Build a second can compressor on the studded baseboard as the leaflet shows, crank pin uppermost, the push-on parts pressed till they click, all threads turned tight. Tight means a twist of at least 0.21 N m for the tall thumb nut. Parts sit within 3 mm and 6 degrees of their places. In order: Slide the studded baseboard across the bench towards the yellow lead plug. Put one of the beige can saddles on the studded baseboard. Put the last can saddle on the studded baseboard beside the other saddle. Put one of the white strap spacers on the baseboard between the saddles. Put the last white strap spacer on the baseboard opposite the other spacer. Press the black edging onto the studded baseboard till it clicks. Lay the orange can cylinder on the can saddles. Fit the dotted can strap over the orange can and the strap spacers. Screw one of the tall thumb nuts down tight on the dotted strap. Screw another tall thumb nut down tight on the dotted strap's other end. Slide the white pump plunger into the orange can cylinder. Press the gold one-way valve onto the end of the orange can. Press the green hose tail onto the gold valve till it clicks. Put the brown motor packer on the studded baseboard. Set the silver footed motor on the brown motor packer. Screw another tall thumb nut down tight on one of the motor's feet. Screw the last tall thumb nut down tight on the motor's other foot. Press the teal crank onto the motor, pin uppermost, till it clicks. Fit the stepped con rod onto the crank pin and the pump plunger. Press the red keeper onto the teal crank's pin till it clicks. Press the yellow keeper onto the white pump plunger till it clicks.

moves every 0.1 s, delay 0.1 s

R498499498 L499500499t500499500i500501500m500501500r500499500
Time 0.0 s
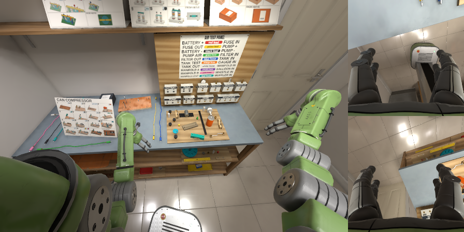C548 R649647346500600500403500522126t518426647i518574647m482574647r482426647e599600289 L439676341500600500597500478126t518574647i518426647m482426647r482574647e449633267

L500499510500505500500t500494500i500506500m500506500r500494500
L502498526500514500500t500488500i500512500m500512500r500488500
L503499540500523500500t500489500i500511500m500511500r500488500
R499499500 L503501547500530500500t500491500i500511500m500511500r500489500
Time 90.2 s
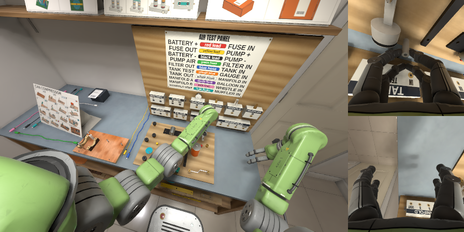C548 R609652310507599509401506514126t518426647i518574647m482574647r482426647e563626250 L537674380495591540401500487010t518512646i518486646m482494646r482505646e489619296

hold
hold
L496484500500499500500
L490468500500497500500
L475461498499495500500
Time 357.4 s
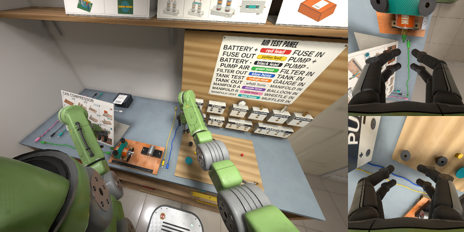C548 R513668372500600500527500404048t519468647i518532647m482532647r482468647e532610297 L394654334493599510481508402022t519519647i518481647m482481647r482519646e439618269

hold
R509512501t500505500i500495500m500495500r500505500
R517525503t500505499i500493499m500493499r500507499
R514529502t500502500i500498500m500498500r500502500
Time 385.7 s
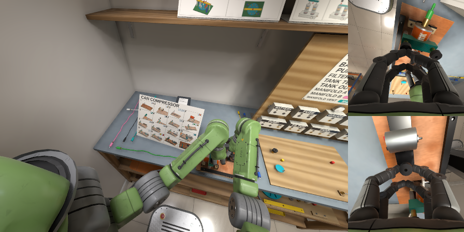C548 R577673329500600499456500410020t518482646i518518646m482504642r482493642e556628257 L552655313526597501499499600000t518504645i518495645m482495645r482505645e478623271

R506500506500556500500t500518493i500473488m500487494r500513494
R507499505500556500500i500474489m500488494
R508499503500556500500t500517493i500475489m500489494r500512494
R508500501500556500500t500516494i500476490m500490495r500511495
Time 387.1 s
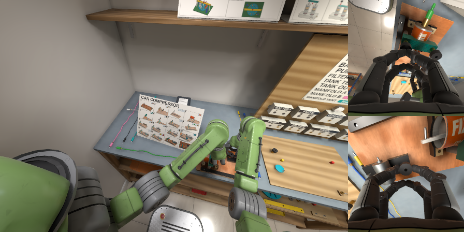C548 R583673331500600500412500547021t518482647i518518647m482505643r482493643e559634262 L552655313526597501499499600000t518504645i518495645m482495645r482505645e478624271

hold
R500500500500500500500
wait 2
Lt500485492i500525486
Rt500512495i500482493m500495497r500505497 Lm500523487r500477487
R500500500500498500500t500506498i500491497m500498499r500502499
R500500501500496500500t500499500i500500501m500501500r500499500
R499500501500493500500i500501500m500502500r500498500 Lt500484492
R498500501500489500500t500498500i500501500m500503500r500498500 Li500526486
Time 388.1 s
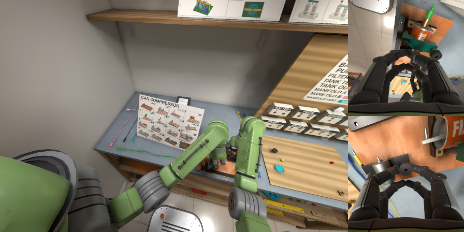C548 R583673331500600500410500545022t518481647i518519647m482506643r482492643e559634262 L552656313526597501499499600000t518504645i518495645m482495645r482505645e478624271

R497500501500481500500t500498500i500502499m500503500r500497500 Lm500524487r500476487
R496500501500472500500t500497500i500503500m500503501r500496501
R494500500500461500500t500495500i500505500m500512503r500490502 Lt500483492
R492500499500451500500t500498500m500513503r500489503
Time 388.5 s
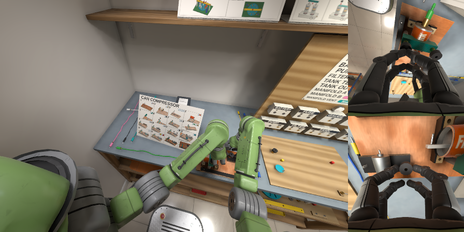C548 R582673331500600500402500519028t519478647i518522647m482509643r482489643e558633262 L552655313526597501499499600000t518504645i518495645m482495646r482505646e477624271

R491500498500446500500i500502500m500511503 Li500527486
R491500497500444500500i500499500m500507502r500494502
R493500495500443500500
R494500494500443500500m500502500r500498500
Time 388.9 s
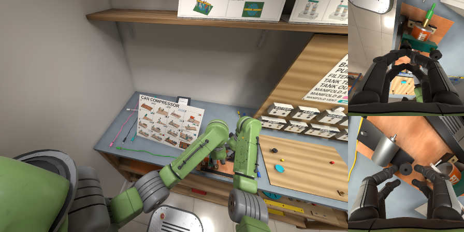C548 R579673330500600500416500446033t519476647i518525647m482522646r482478646e557630260 L552655313526597501499499600000t518504645i518495646m482495646r482505646e478624271

R495500493500444500500
R497500492500445500500
R499500491500444500500
R501500491500443500500
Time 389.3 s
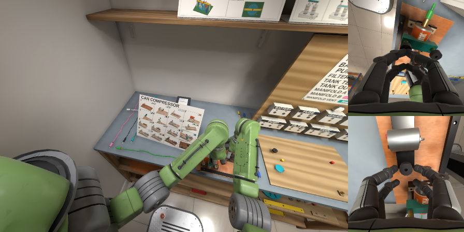C548 R577673328500600500482500402032t519476647i518524647m482523646r482477646e555627256 L552655313526597501499499600000t518504645i518495646m482495646r482505646e478624271

R502499492500444500500
R504500492500444500500
R505500493500444500500
R507500495500444500500
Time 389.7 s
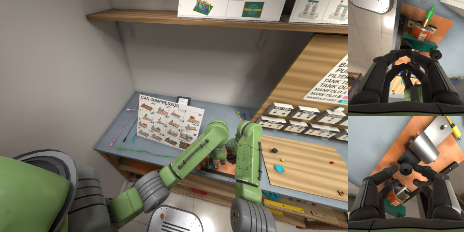C548 R577673324500600500560500420032t519476647i518524647m482524646r482476646e554623252 L552655313526597501499499600000t518504645i518495646m482495646r482505646e478624271

R506500496500452500500
R505500498500465500500e501497499
R503500499500479500500e501500501
hold
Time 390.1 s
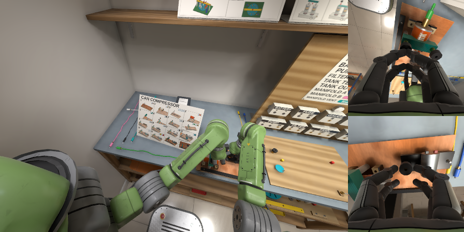C548 R580673322500600500597500476032t519476647i518524647m482524646r482476646e555621250 L552655313526597501499499600000t518504645i518495646m482495646r482505646e478623271

hold
hold
Rt500504500i500496500m500497500r500503500
R499500500500502500500t500506500i500494500m500495500r500504500
R499500500500504500500t500506500i500494500r500504500
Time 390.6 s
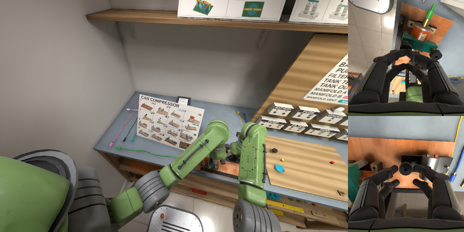C548 R580673322500600500599500483030t519477647i518523647m482523646r482477646e555621250 L552655313526597501499499600000t518504645i518495646m482495646r482505646e478623271

R499500500500505500500t500501499i500497499m500495500r500504500
R499500500500508500500t500500499i500499499m500495500r500504500
R498501501500514500500r500504500
R496500501499523500500t500510497i500488496m500491496r500509497
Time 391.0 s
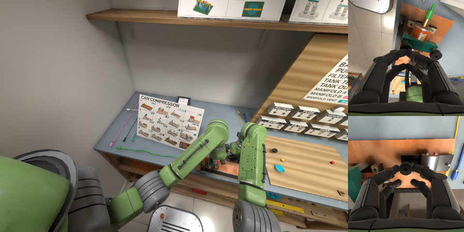C548 R580673322500600501597500476025t519479647i518520647m482517647r482482646e555621250 L552655313526597501499499600000t518504645i518495646m482495646r482505646e478623271

R495500502499532500500t500517494i500477491m500482491r500519492
R495500504500543500500t500522491i500470486m500476487r500525487
R494500506500551500500m500483491r500518490
R495500507500555500500t500522491i500470486m500485493r500515492
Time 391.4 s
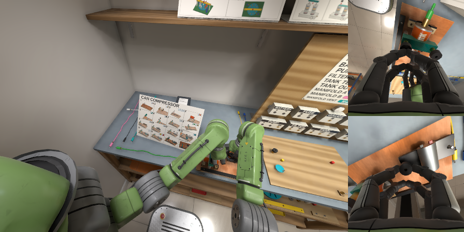C548 R578673323500600500576500435020t518482646i518518646m482505641r482494642e555623252 L552655313526597501499499600000t518504645i518495646m482495646r482505646e478623271

R497500508500556500500t500521491
R499500508500556500500t500520491i500471487m500486493r500514493
R500500508500556500500t500520492i500472488m500487494r500513494
R502500508500556500500t500519492i500473488m500488494r500512494
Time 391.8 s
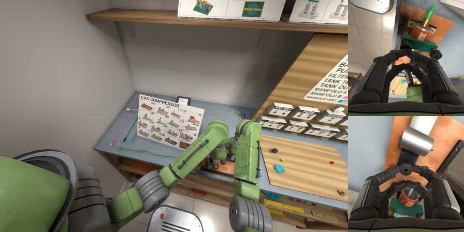C548 R577673327500600500506500400020t518482646i518518646m482505642r482494642e555627255 L552655313526597501499499600000t518504645i518495646m482495646r482505646e478623271

R503500508500556500500t500518493i500474489m500489495
R505500507500556500500t501517493i500475489m500490495r500510495
R506500506500556500500i500476490m500491496
R507500504500556500500t500516493m500492496r500509495
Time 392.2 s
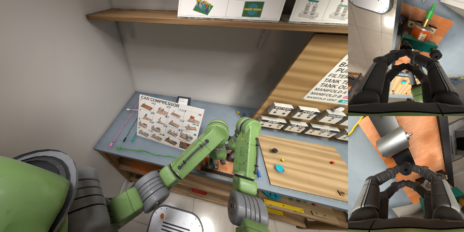C548 R578673330500600500431500428020t518482646i518518646m482505642r482494642e556631259 L552655313526597501499499600000t518504645i518495646m482495646r482505646e478623271

R508500503500556500500t500516494i500477491r500508496
R508500501500556500500
R508500499500554500500t500515494m500493497e503502503
R506500499500543500500i500478491e502500501
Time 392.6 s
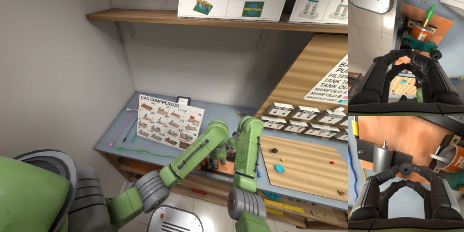C548 R581673331500600500400500501020t518482647i518518647m482505642r482493642e558634262 L552655313526597501499499600000t518504645i518495646m482495646r482505646e478623271

R504500499500530500500e501499500
R502500499500515500500r500507497
hold
hold
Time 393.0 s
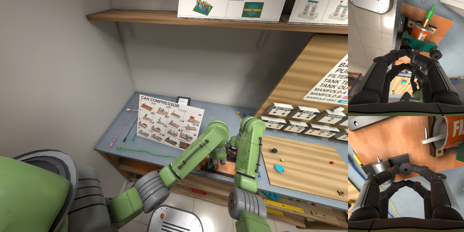C548 R583673331500600500411500546020t518482647i518518647m482505642r482493642e559634262 L552656313526597501499499600000t518504645i518495646m482495646r482505646e477624271

R500500500500498500500t500511496i500484494m500495498r500505497
R499500501500496500500t500504499i500494498m500498499r500502499
R499500501500492500500t500499500i500501500m500501500r500499500
R498500501500486500500t500499500i500501500r500499500
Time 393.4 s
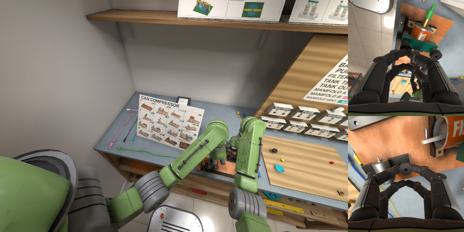C548 R583673331500600500410500544021t518482647i518519647m482505642r482493643e559634262 L552656313526597501499499600000t518504645i518495646m482495646r482505646e478624271

R496500501500477500500t500498500i500502500m500502500r500498500
R495500501500467500500t500498500i500502500m500502500r500498500
R493500500500457500500t500495499i500505499m500509501r500492501
R492500499500449500500t500495499m500512502r500489502
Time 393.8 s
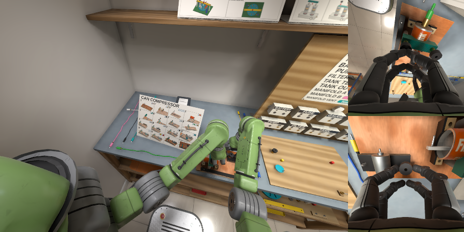C548 R582673331500600500401500513027t518479647i518522647m482507642r482491643e558633262 L552656313526597501499499600000t518504645i518495646m482495646r482505646e477624271

R491500498500444500500t500498500i500503500m500513503r500489503
R492500496500444500500i500500501m500509503r500492502
R494500494500444500500i500499500m500506502
R495500493500444500500r500497501
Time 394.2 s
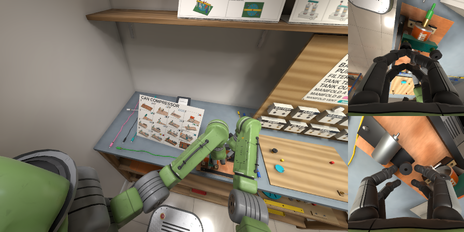C548 R578673330500600500421500439034t518475647i518526647m482521645r482479646e556630259 L552656313526597501499499600000t518504645i518495646m482495646r482505646e478624271

R496500492500444500500i500499500
R497500492500444500500
R499500492500444500500
R501500492500444500500
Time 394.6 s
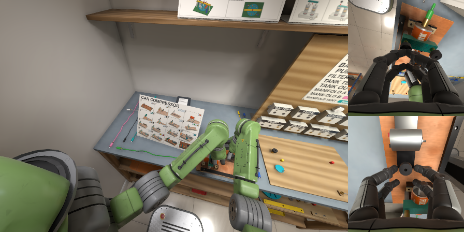C548 R577673327500600500490500400033t518476647i518524647m482523646r482476647e555627255 L552656313526597501499499600000t518504645i518495646m482495646r482505646e478624271

R503500492500444500500
R505500493500444500500
R506500494500443500500
R507500495500446500500
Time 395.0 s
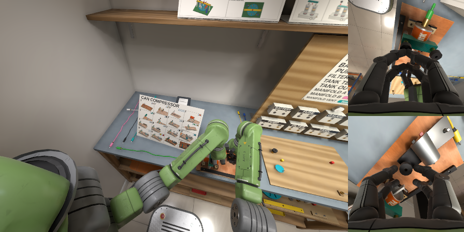C548 R578673324500600500566500425033t518476647i518524647m482523646r482476647e554623252 L552656313526597501499499600000t518504645i518495646m482495646r482505646e478624271

R506500496500457500500
R504500498500471500500
R502500500500485500500
hold
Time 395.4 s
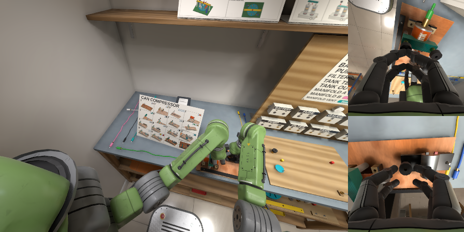C548 R580673322500600500598500479033t518476647i518524647m482523646r482476647e555620250 L552656313526597501499499600000t518504645i518495646m482495646r482505646e478624271

R500500500500499500500
hold
hold
R500500500500502500500t500503500i500497500m500498500r500503500
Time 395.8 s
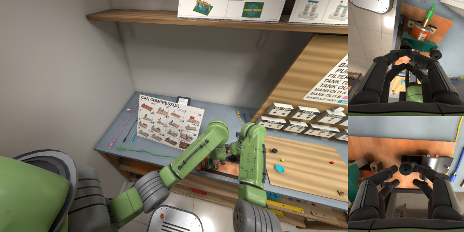C548 R580673322500600500599500484033t518476647i518524647m482523646r482476647e555620250 L552656313526597501499499600000t518504645i518495646m482495646r482505646e478624271

R499500500500503500500t500505500i500495500m500496500r500505500
R499500501500503500500t500505500i500495500r500505500
R499500501500505500500t500505500i500495500m500496501r500505500
R499500500500509500500t500500499i500499500m500496501r500505500
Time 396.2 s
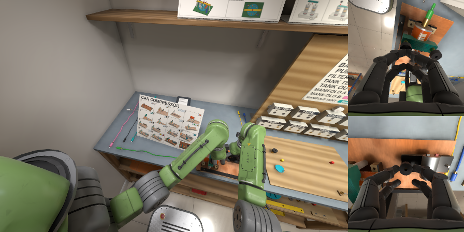C548 R580673322500600500598500481026t518479647i518521647m482520646r482480647e555620250 L552656313526597501499499600000t518504645i518495646m482495646r482505646e478624271

R498500500500514500500t500500499m500495500
R497500501500522500500t500509497i500488496m500490496r500510496
R496500503500532500500t500517494i500477490m500481491r500519491
R494500504500543500500t500522491i500470486m500476487r500525487
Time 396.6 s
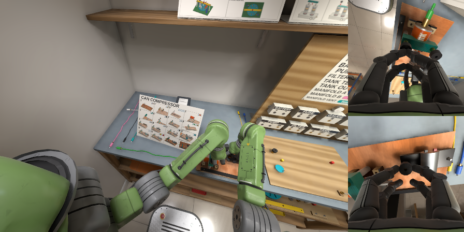C548 R579673323500600500592500461023t518480646i518519647m482514646r482486646e554621251 L552656313526597501499499600000t518504645i518495646m482495646r482505646e478624271

R494500506500551500500i500471486m500483491r500517491
R495500507500555500500t500522491i500470486m500484492r500515492
R497499508500556500500t500521491i500471486m500485492
R498500508500556500500t500520492i500472487m500486493r500514493
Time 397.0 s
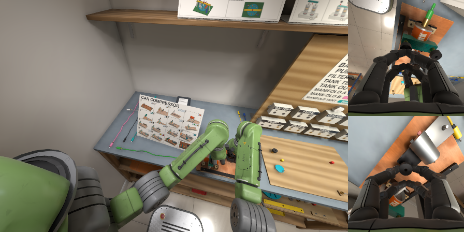C548 R577673325500600500545500411020t518482646i518518646m482506642r482495642e554625253 L552656313526597501499499600000t518504645i518495646m482495646r482505646e478624271

R500500509500556500500t501519492i500473488m500487494r500513494
R502500508500556500500i500474488m500488494r500512494
R503500508500556500500t501518492r500511494
R505500507500556500500t500517493i500475489m500489495r500511495
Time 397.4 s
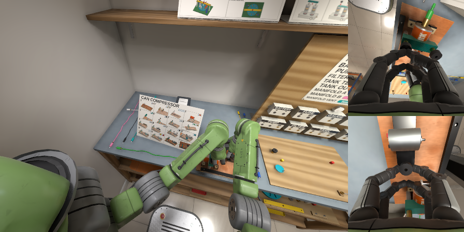C548 R577673328500600500465500406020t518482646i518518646m482506642r482495642e555628257 L552656313526597501499499600000t518504645i518495646m482495646r482505646e478624271

R506500505500556500500i500476490m500490495r500510495
R507500504500556500500
R508500503500557500500r500509495
R508500501500556500500t500516494i500477491m500491496
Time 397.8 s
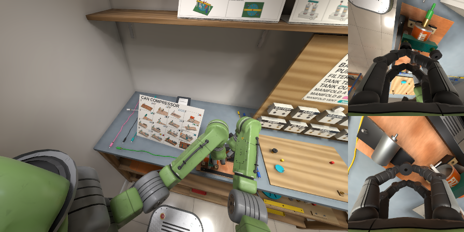C548 R579673331500600500408500461020t518482646i518518647m482506642r482495642e557632260 L552656313526597501499499600000t518504645i518495646m482495646r482505646e477624271

R508500499500554500500
R506500499500543500500
R504500499500530500500
R502500499500515500500i500478491m500492496r500508496
